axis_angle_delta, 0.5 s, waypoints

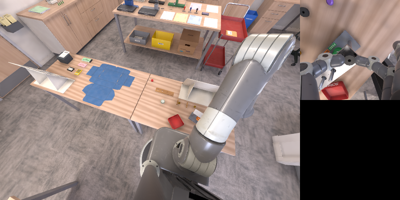R 381 -242 916, 0 0 -100, -92 -39 0, 18, tips 0 -23 158, 30 98 175, 0 19 159, -30 103 172. Base. Camera 2 177 1722, 45 15 -88, 31 -95 0

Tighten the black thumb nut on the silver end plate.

position: -0.1 0.2 0.0; rotation: 0.00 0.00 -1.00 22.6; gripper: 0.3; thumb: 0.0 1.5 -0.8; index: 0.0 -0.4 0.1; middle: 0.0 -2.1 -1.2; ring: 0.0 -0.7 0.4
base: 0.0 0.0 0.0
